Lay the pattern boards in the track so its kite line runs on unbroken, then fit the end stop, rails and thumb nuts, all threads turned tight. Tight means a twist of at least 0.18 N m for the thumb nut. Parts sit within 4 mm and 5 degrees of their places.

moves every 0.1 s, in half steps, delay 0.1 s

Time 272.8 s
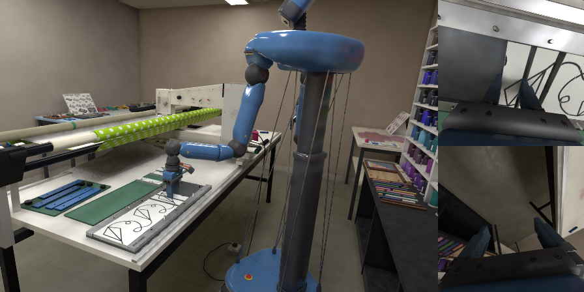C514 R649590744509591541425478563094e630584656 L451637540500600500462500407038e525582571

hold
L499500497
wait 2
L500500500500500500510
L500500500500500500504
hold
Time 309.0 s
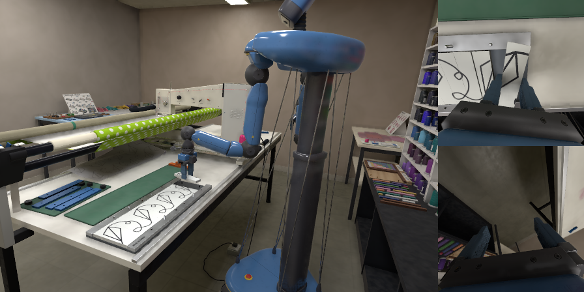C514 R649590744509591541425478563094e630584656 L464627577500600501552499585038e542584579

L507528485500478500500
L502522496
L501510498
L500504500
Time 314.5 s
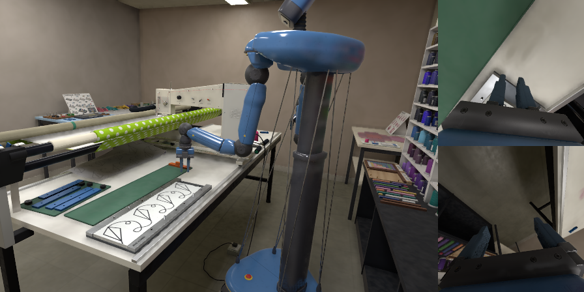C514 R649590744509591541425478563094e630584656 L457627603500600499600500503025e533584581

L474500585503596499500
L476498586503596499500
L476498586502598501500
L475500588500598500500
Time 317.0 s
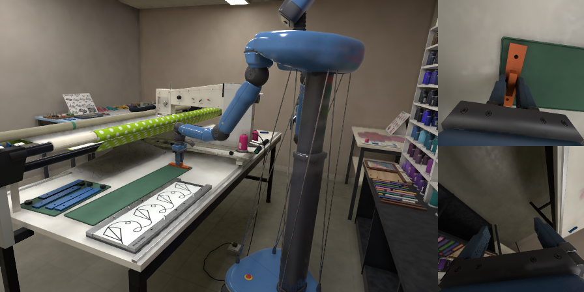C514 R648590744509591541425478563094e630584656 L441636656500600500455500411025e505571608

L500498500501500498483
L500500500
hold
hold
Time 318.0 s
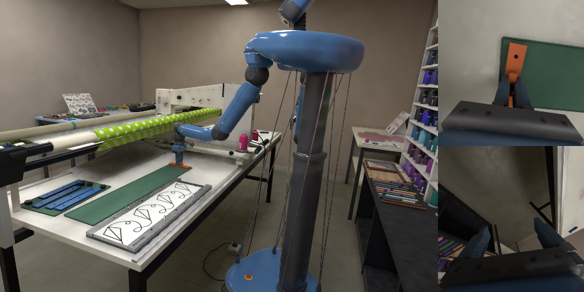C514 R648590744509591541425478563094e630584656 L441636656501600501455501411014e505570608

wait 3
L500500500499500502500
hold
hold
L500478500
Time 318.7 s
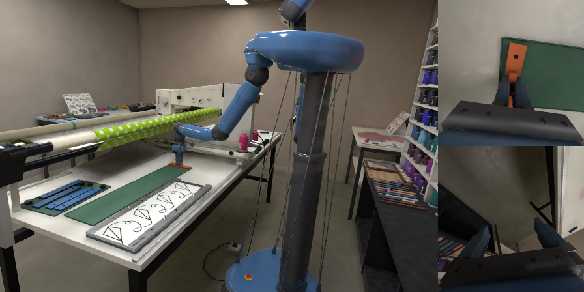C514 R649590744509591541425478563094e630584656 L441636656500600500455500411014e505571608

L503454495
L513440468500498500500
L523438436
L533460405501498498500
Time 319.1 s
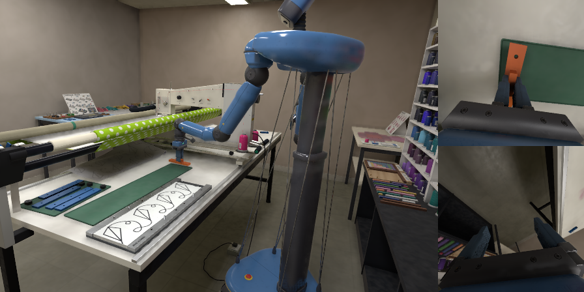C514 R648590744509591541425479563094e630584656 L442628654500600500456500410014e507573606

L541488382499496497500
L546502372498496499500
L546504373
L546504373498498499500
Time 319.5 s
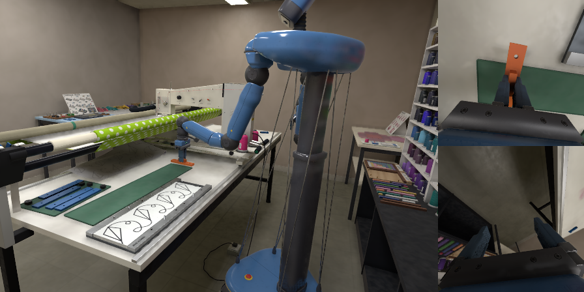C514 R649590744509591541425478563094e630584656 L451623630500600501458501409014e519580592

L546504373498496499500
L546504373498496499500
L545504375498496499500
L540506384
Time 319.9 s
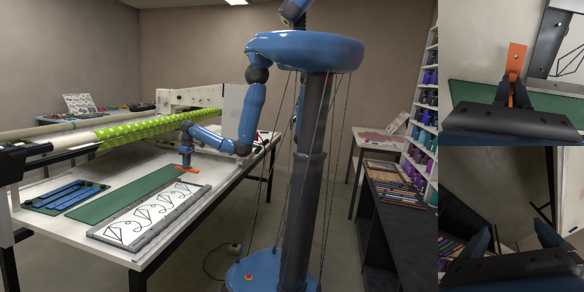C514 R649590744509591541425478563094e630584656 L460624602500600501460501408014e535584581

L535510401498498499500
L522522438498498499500
L510530469
L503524488
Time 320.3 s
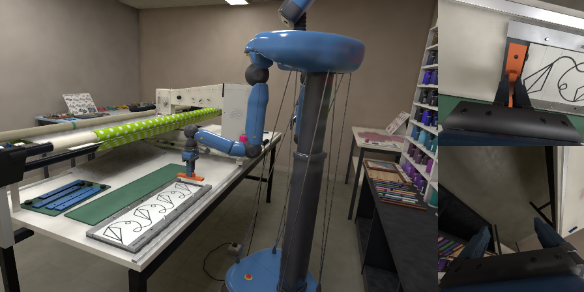C514 R649590744509591542425478563094e630584656 L468627581500600501462501408014e546584579

L500512496
hold
L500500500
hold
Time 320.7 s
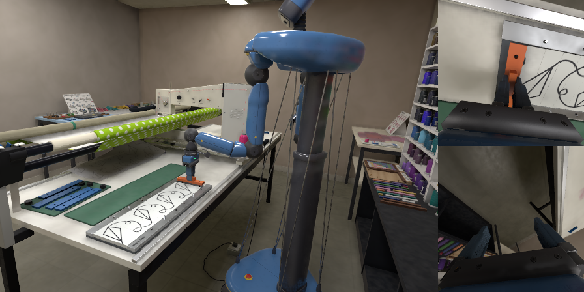C514 R648590744509591541425478563094e630584656 L468630580501600500462500408014e546584579

L500500500
hold
hold
L500502500
L500504500
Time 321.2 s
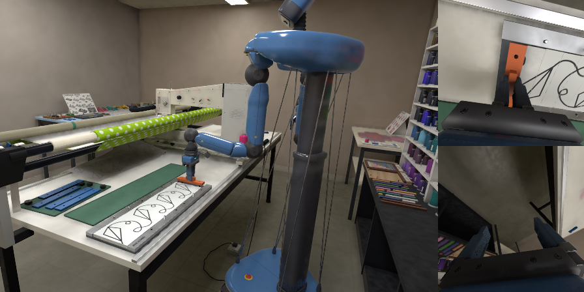C514 R648590744509591541425478563094e630584656 L468630580500600500462500408014e546584579

L500506500
L500508500
L500512500
L502514501
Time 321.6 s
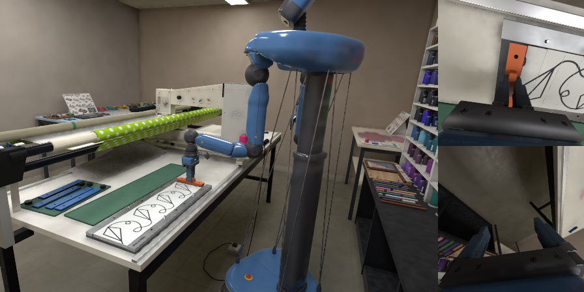C514 R649590744509591541425478563094e630584656 L468632580500600500462500408014e547584579

L500514500
L500512500
L500506500
hold
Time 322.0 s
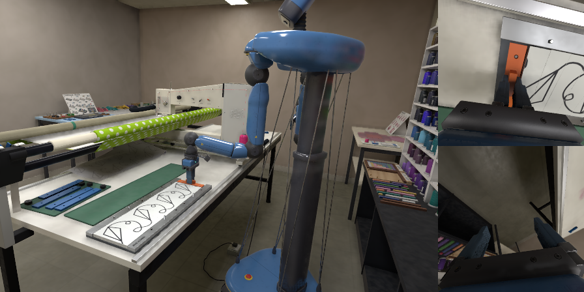C514 R648590744509591541425478563094e630584656 L468635580501600500462500408014e547584579

L500500500
hold
L500500500500500500510
L500500500500500500508
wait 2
L500496500
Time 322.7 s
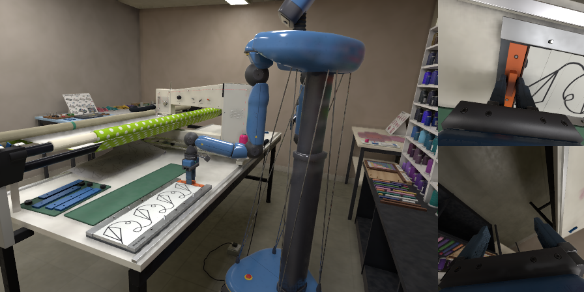C514 R649590744509591541425478563094e630584656 L468635580501600500462500408022e547584579

L500478500
L496462500502494501492
L470462497500464500500
L441472495500430500500
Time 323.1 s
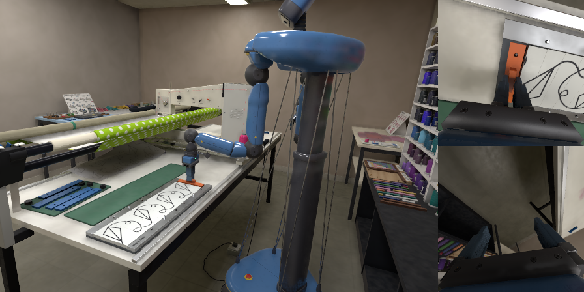C514 R649590744509591541425478563094e630584656 L467630580501600501467501406016e546584579

L417484493499408502500
L406498489497398501500
L404504488497394501500
L406506489499392502500
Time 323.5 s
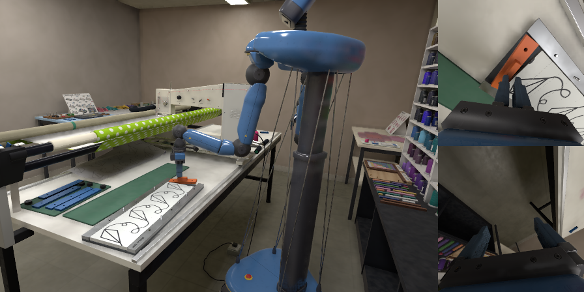C514 R649590744509591541425478563094e630584656 L450626579500600500534500406014e530584579

L422500492499406502500
L460498497500448500500
hold
L504498502499498502500
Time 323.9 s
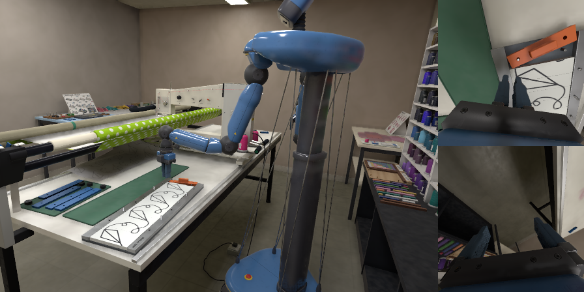C514 R648590744509591541425479563094e630584656 L437627578501600500577500436014e516580579

L502498501
hold
hold
L512500503500518500511
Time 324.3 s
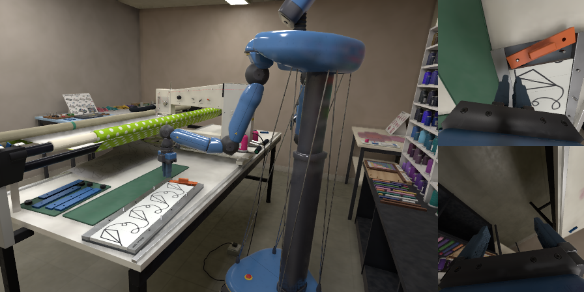C514 R649590744509591541425478563094e630584656 L437627578500600500577500437014e516580579

L532500508500540500500
L553500514500566500500
L567498518500586500500
L566500520500586500500
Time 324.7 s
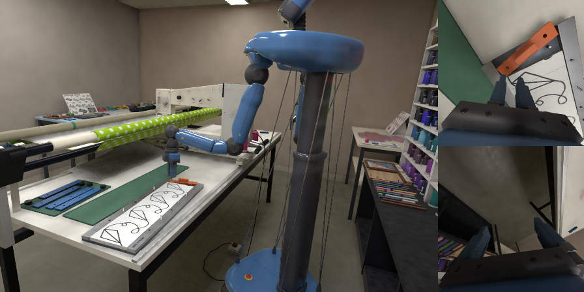C514 R648590744509591541425478563094e630584656 L447627581500600500540500408025e526583579

L556500517501574498500
L541502510501554498500
L526504506500536500500
L514504504500520500500
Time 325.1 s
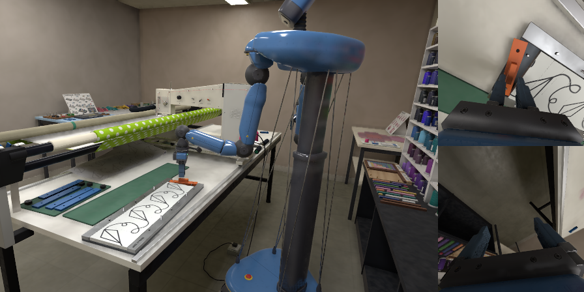C514 R649590744509591541425478563094e630584656 L457627583500600500500500400025e534584579

L505502503500508500500
hold
hold
hold
L501510498501502498500
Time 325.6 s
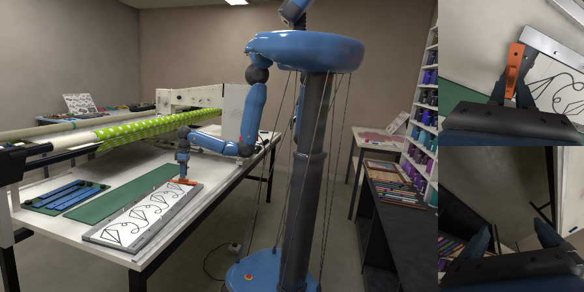C514 R649590744509591541425478563094e630584656 L458627584500600500493500400025e536584579

L503520499501504498500
L502522501
L502524501
L500522500
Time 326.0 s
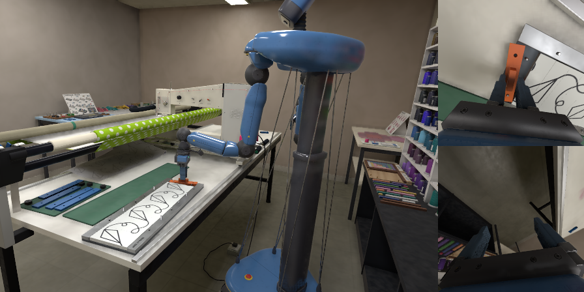C514 R648590744509591541425478563094e630584656 L458631584501600500491500400025e537584579

L500516500
L500508500
hold
hold
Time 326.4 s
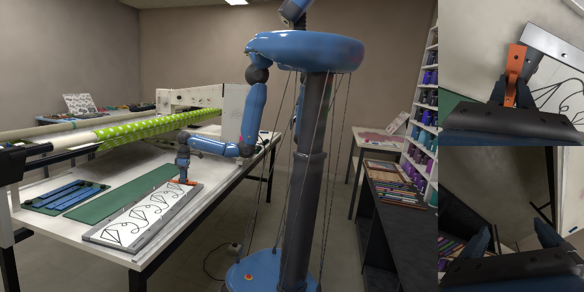C514 R649590744509591541425478563094e630584656 L458635584501600500491500400025e537584579

L500500500500500500483
hold
hold
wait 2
L500500500
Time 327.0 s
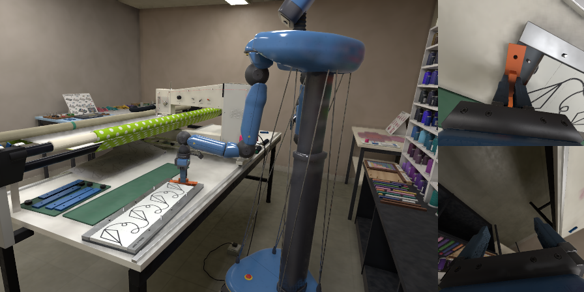C514 R648590744509591541425478563094e630584656 L458635584501600500492500400014e537584579

hold
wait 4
L500490500
L500480500
L499476502
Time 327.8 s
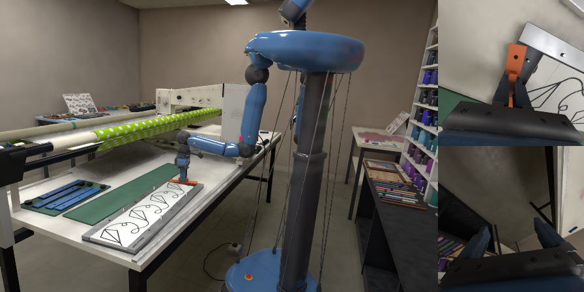C514 R648590744509591541425478563094e630584656 L458633584501600500492500400014e537584579

L499478502
L502486501
hold
L500500500
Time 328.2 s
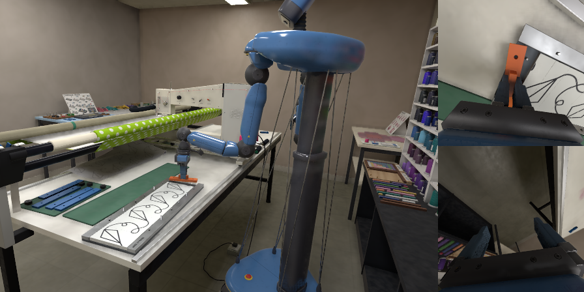C514 R649590744509591541425478563094e630584656 L458630584501600500491500400014e537584579

hold
L499500497499502502500
L499498493499512502500
L497498488500524500500
L495498487500526500500
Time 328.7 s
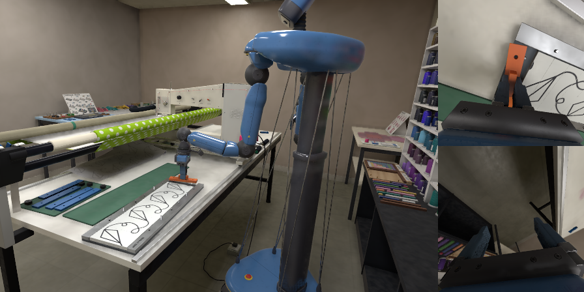C514 R649590744509591541425478563094e630584656 L458630582500600500482500402014e537584579

L497500488500524500500
L498500490498516499500
hold
L500498500500502500500
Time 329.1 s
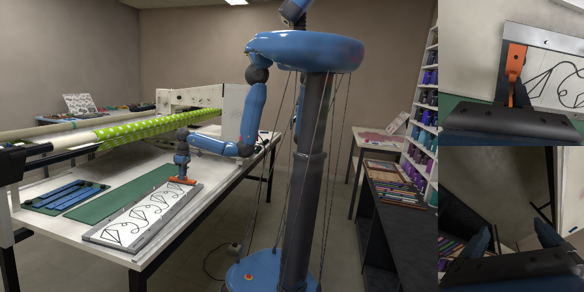C514 R648590744509591541425478563094e630584656 L457630580500600499470500405014e536584579

hold
hold
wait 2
L501502498500502500500
L501504498
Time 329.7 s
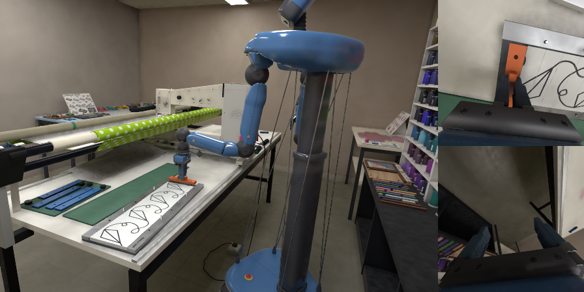C514 R649590744509591541425478563094e630584656 L457630580500600500470500405014e536584579

L500506500
L500510500
L500512500
L502514501
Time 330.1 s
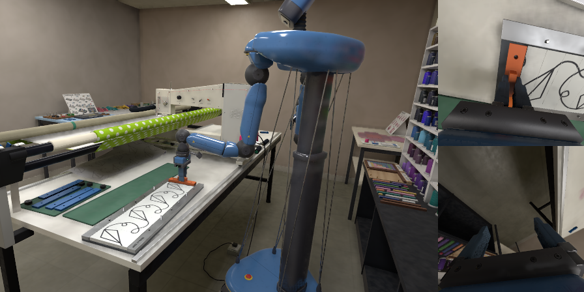C514 R649590744509591541425478563094e630584656 L457632580500600500469500405014e536584579

L502514501
L501514498
hold
L500502500
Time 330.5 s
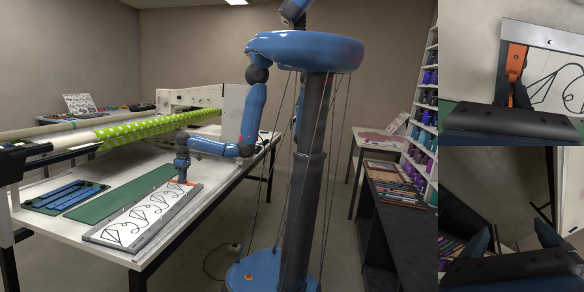C514 R649590744509591541425478563094e630584656 L457635580500600500469500405014e537584579

hold
hold
L500502500500500500518
hold
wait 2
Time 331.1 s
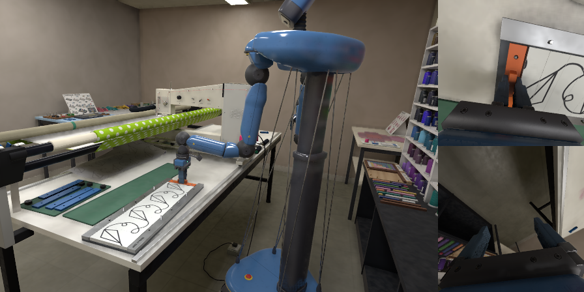C514 R649590744509591541425478563094e630584656 L457635580500600500469500405022e537584579

hold
hold
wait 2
L500480500
L495464496500500500538
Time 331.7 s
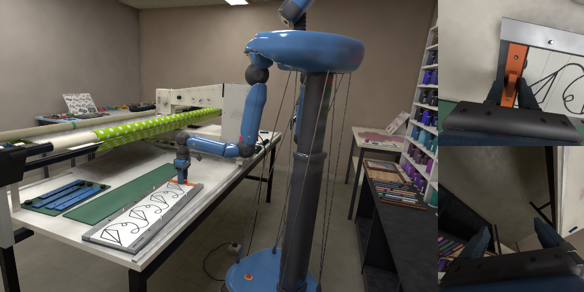C514 R649590744509591541425478563094e630584656 L457635580501600500469500405032e537584579

L473462478
L448468456
L426480437
L413494426
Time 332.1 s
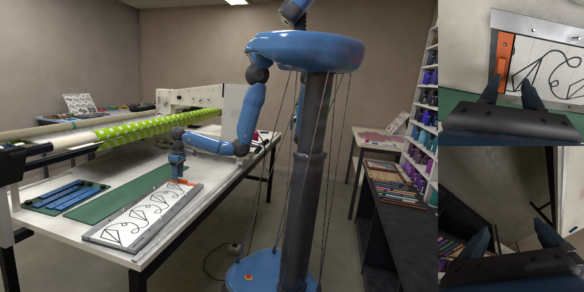C514 R649590744509591541425478563094e630584656 L449627574500600500469500405053e530583578

L406500421
L406500421
L406498421
L410500423
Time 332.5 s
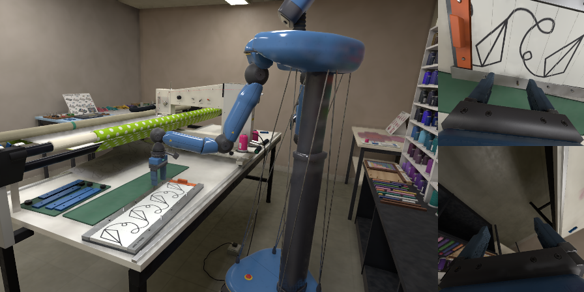C514 R648590744509591541425478563094e630584656 L429627557501600500469500405070e509578573

L419512432
L433526445
L460538468
L485542489
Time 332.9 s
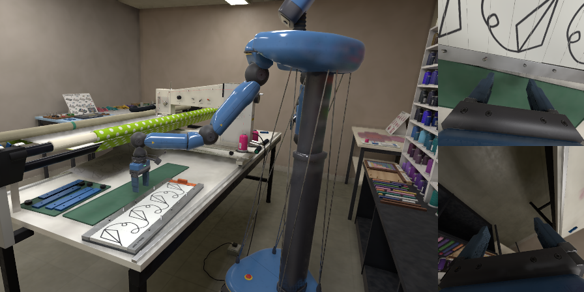C514 R648590744509591541425478563094e630584656 L412631543501600500469500405070e490566564

L500536500
L501524503
L501514503
hold
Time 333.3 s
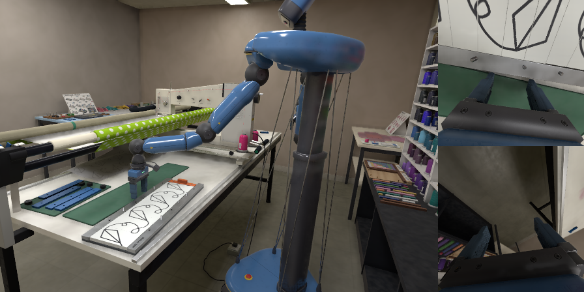C514 R649590744509591541425478563094e630584656 L412638542501600500469500405070e487563563

hold
hold
L508500497
L513500495
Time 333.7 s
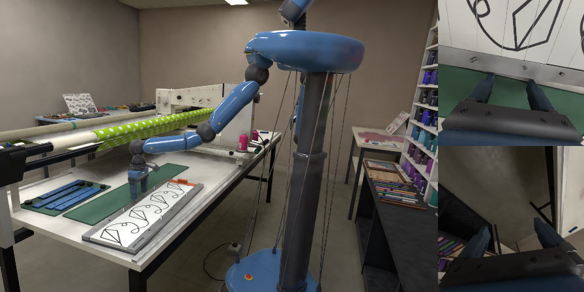C514 R648590744509591541425478563094e630584656 L412638542500600500469500405070e487563563

L517498497502502501500
L520498496
L529498496501504498500
L529498496498506499500
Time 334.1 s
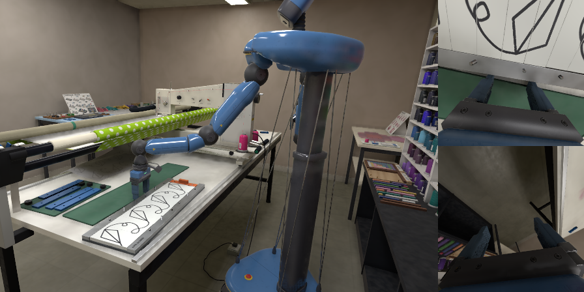C514 R648590744509591541425479563094e630584656 L414638542500600500468500405070e490566564

L529498496498506499500
L524498496501506498500
L524498496501506498500
L520498496
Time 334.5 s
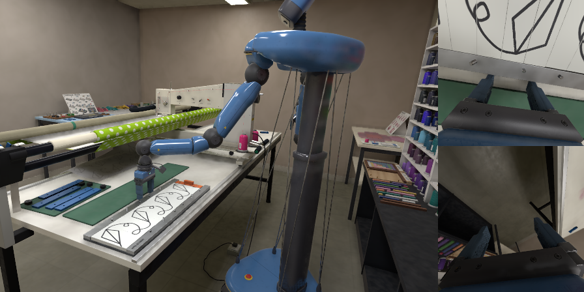C514 R648590744509591541425478563094e630584656 L419638541500600500463500407070e495569564

L506494501
L491486505
L489466504
L495452502500502500500
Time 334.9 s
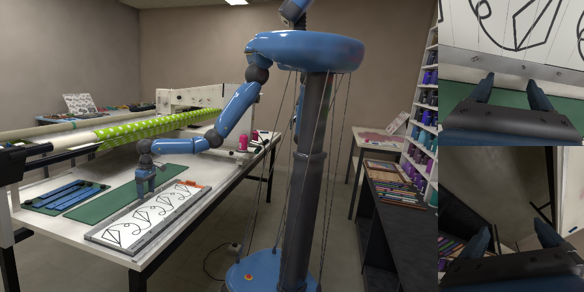C514 R649590744509591542425478563094e630584656 L420636542500600500462500407070e496570564

L499456502
L500470500
L500484500
L500492500
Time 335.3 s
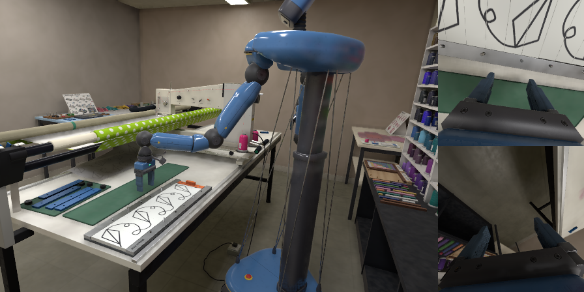C514 R649590744509591541425478563094e630584656 L419627542500600500461500408070e496570565

L500496500
hold
hold
L499500502500516500460
L496500505500536500460
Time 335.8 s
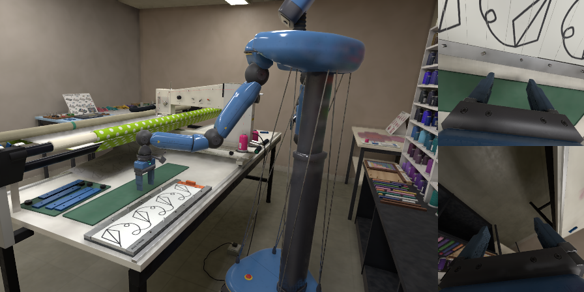C514 R648590744509591541425478563094e630584656 L419627542500600500461500408070e496570565

L492498507500560500460
L491498509500580500500
L490500511500590500500
L490500513500592500460
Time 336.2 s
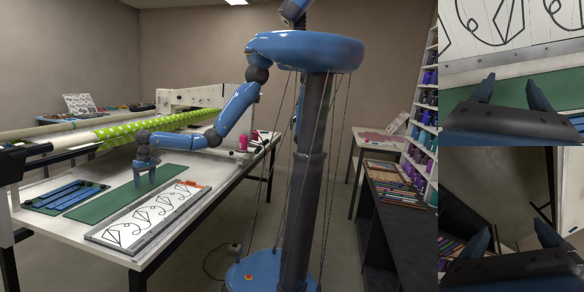C514 R649590744509591541425478563094e630584656 L418627544500600500420500440051e494569565

L490498513500592500470
L490498511499592502500
L491502509499582502500
L492506507500568500500
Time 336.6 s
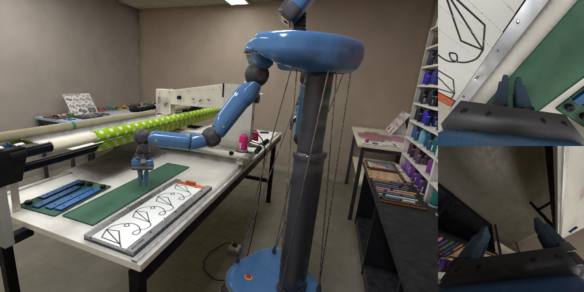C514 R648590744509591541425478563094e630584656 L416627546500600500400500497014e493568566

L496514505500548500500
L498520504500528500500
L499518502500512500500
L498508499500504500500
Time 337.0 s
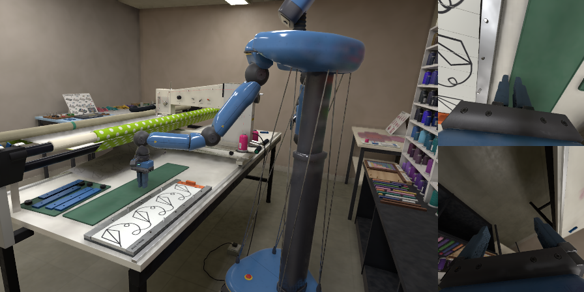C514 R648590744509591541425478563094e630584656 L415630547500600500406500535014e492568566

L500502500
hold
hold
L500514500
L500528500
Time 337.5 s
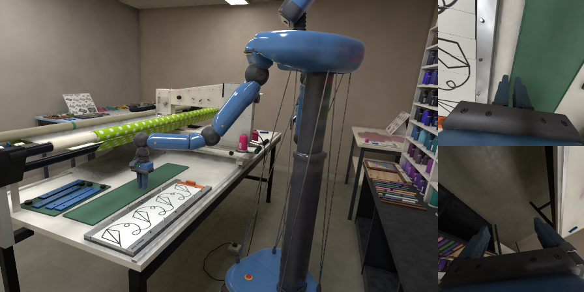C514 R649590744509591541425478563094e630584656 L414631547500600500407500537014e492568566

L500530500
L500524500
L500522500
L500518500
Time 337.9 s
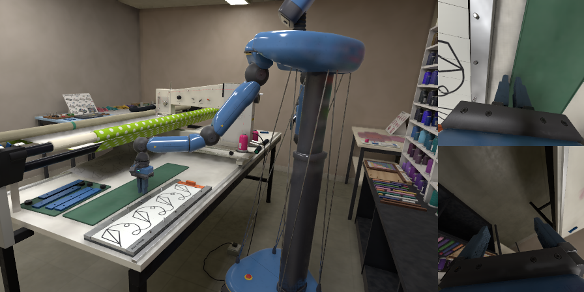C514 R648590744509591541425478563094e630584656 L414637547500600500407500537014e491567566

L500510500
hold
hold
L502500501500502500486
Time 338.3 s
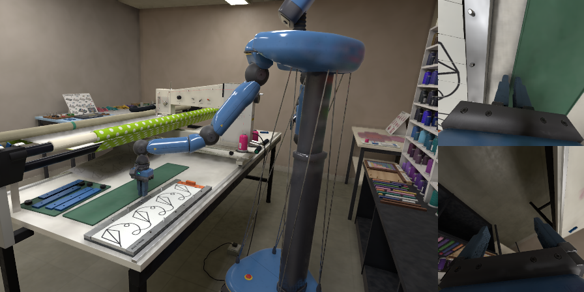C514 R649590744509591541425478563094e630584656 L414640548500600500407500537014e491567566

hold
hold
hold
hold
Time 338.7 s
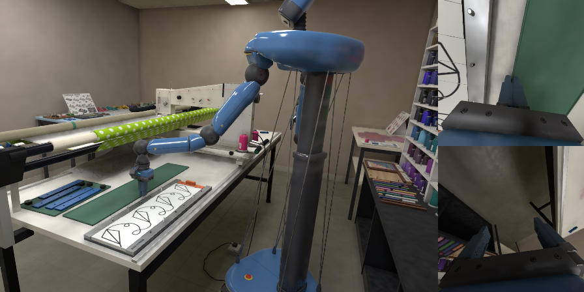C514 R649590744509591541425478563094e630584656 L414640548500600500407500537003e491567566

L500500500500500500500
hold
hold
L508500517
L516500536
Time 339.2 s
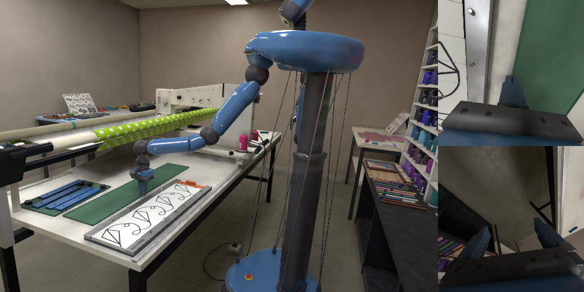C514 R648590744509591542425478563094e630584656 L415640548500600499407500537003e492568567

L525500556
L530500564
L530500569503504499500
L529498566
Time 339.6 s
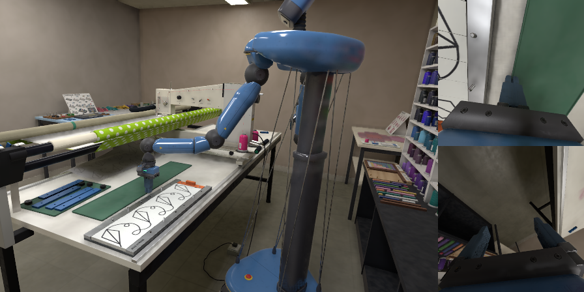C514 R648590744509591542425478563094e630584656 L419640559499600498407500536003e498572571

L529498566
L530500564
L528498564
L528498564503504499500
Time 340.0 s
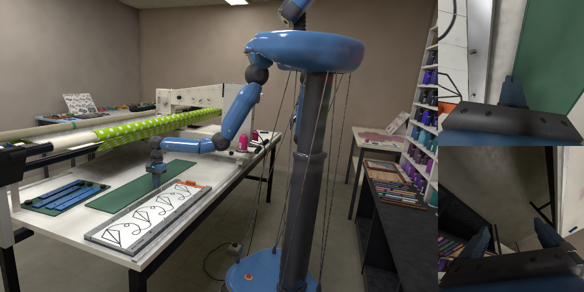C514 R648590744509591542425478563094e630584656 L426640573500600499407500536003e505576577

L528498564
L530498564
L530500564
L528498564
